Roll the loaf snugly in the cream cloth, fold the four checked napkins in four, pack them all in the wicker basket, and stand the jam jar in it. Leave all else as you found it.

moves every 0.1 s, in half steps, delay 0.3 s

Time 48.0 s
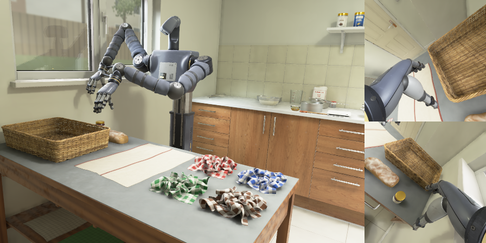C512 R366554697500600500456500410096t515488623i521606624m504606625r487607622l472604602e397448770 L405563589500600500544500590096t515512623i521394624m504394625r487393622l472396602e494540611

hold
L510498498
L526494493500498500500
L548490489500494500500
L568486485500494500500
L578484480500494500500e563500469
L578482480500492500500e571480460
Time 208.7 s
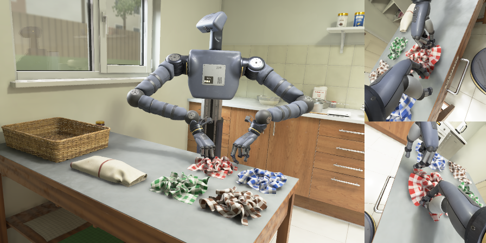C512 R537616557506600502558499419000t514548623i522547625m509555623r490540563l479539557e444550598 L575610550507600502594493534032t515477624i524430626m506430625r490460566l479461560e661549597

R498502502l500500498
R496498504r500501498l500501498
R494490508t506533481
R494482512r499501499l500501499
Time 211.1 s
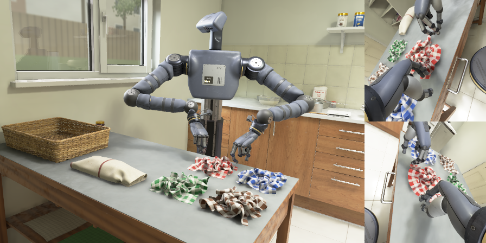C512 R530606569500600500543500410016t513533624i527560628m505568627r490541560l479540554e439550603 L575609549505600502596494527040t515481624i524425626m506425625r490460566l479461560e662548596

Rl500500502 L500486488500532504500
R502500500m501499499r500500502 L498490488500532502500
L496496488500532502500
R502498498t501501501i499500500 L494500486500532500500
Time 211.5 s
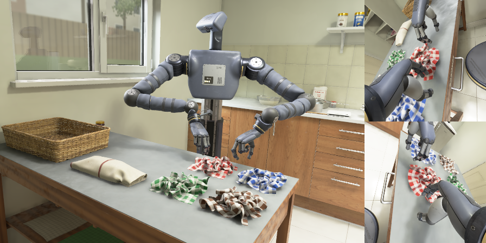C512 R530606569500600500543500410050t514514624i525577626m505581626r490541564l479540558e439550603 L576605547501600501600499506041t515482624i524425626m506425625r490460566l479461560e661546594

Ri499500499l501499501 L494500486500532500500
L494500488500532500500
R500500500 L494500488500532500500
R502500500 L494500488500532500500
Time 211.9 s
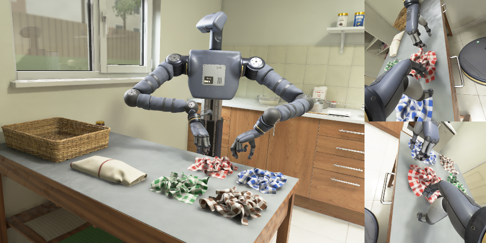C512 R531606569500600500543500410051t514514624i524579626m506580625r490541566l478540559e440550603 L575604544500600500598500482042t515482624i524425626m506425625r490460566l479461560e656546589

L496500488500532500500
L496500488500528500500
L496500490500522498500
R500500500 L496500496500514498500
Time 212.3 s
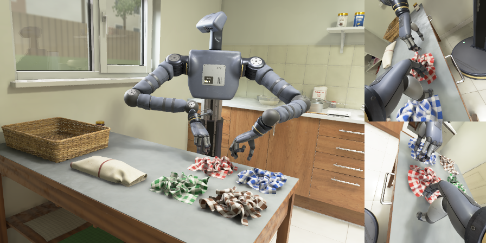C512 R531606568500600500543500410050t515514625i524579625m506580625r490541566l479539560e440550603 L574604541500600500591500458042t515482624i524425626m506425625r490460566l479461560e650547583

L498500498500506500500
hold
hold
R506500492500494500500
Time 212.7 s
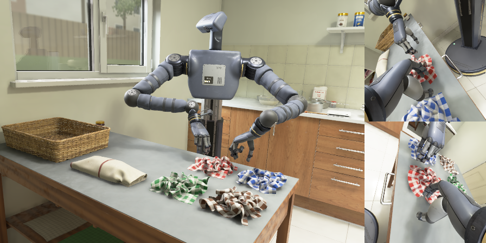C512 R531606568500600500543500410050t515514625i524579625m506580625r490541566l479539560e440550603 L573604539500600500583500444042t515482624i524425626m506425625r490460566l479461560e644547579

R512502484502486498500t501506499i500497500m500497500r500500499l500500499
R517506476502478498500t500502499i500498500m500498500r500499500l500501500
R521506470502472496500t501508499i500496500m500496499r500500499l500500499
R523506467502470496500t500498500i500500501m500500501r500500501l500500501e509472470
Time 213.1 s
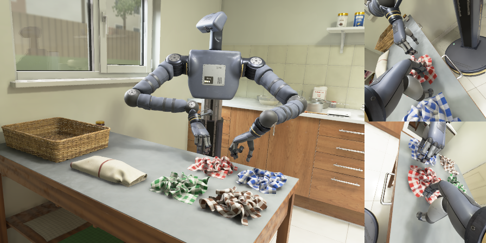C512 R531606568500600500544500410050t515514625i524579625m506580625r490541566l479539560e440550602 L573604539500600500582500443042t515482624i524425626m506425625r490460566l479461560e644547579

R523506467502470496500m500500501
R521510474502476496500i500501500
R516514480502482496500
R510518488
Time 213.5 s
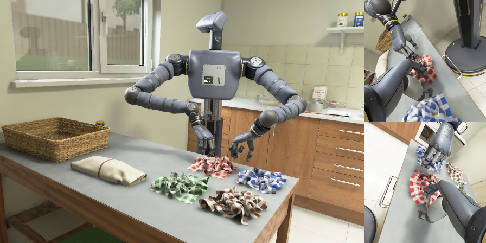C512 R536608562502600502561500421041t515520624i524576625m506576625r490540565l479539559e442546597 L573604539500600500582500443042t515482624i524425626m506425625r490460566l479461560e644547579

R504520494
R502524500500500500500
R502522500
R502518498
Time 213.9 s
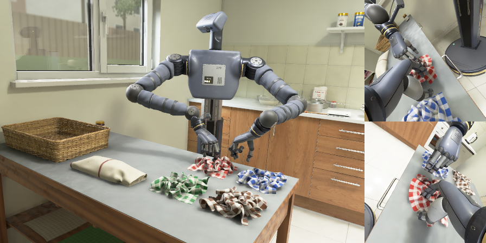C512 R539610557504600503571500430046t515516624i524577625m506577626r490540566l479539560e444543593 L573604539500600500582500443042t515482624i524425626m506425625r490460566l479461560e644547579

R502514498
hold
Rm500502500
L500500500
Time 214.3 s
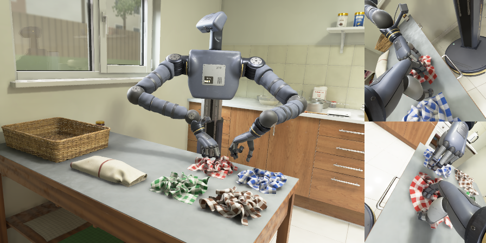C512 R540615557504600503571500430046t515516624i524577625m506577626r490540566l479539560e446546593 L573604539500600500582500443042t515482624i524425626m506425625r490460566l479461560e644547579

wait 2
Rt500504500i500496500m500498501
Rt500505500i500495500m500496501
hold
Rt500504500i500495500m500495500
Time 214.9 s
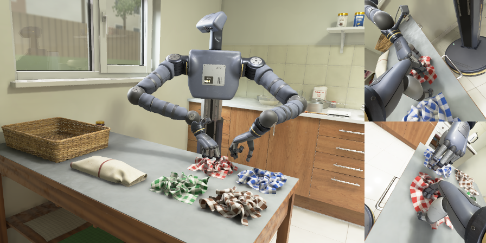C512 R540616556504600503571499430045t515516624i524577625m506576625r490540566l479539560e446546594 L573604539500600500582500443042t515482624i524425626m506425625r490460566l479461560e644547579

Ri500495500m500495500
Rt500503500i500495500m500498500
Rt500503500i500495500m500499500
Rt500503500i500495500
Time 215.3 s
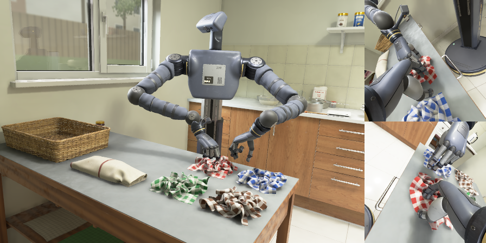C512 R540615556504600503571499430037t515521624i524572625m506574625r490540566l479539560e446546594 L573604539500600500582500443042t515482624i524425626m506425625r490460566l479461560e644547579

Rt500503500i500495500
Rt500504500i500495500m500499500
Ri500495500
Rt500504500i500494500m500499500
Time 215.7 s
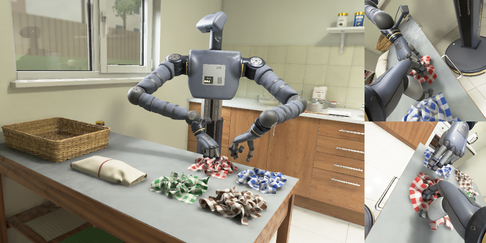C512 R540615556504600503571499430031t515524624i524565625m507574625r490540566l479539560e446546593 L573604539500600500582500443042t515482624i524425626m506425625r490460566l479461560e644547579

Rt500504500i500494500
Rt500505500i500494500m500499500
R498506502t500505500i500494500
Rt500506500i500494500
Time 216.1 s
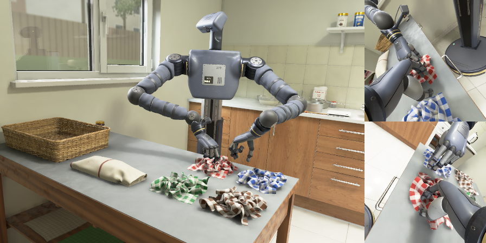C512 R540615556504600503571499430026t515526624i524559626m507575625r490540566l479539560e446546594 L573604539500600500582500443042t515482624i524425626m506425625r490460566l479461560e644547579

Rt500502500i500493499
Rt500509498i499494498m500496499r500500499l500500499
Rt502525492i496488495m499488497r500500497l500500498
Rt504538484i495485493m499482494l501500497
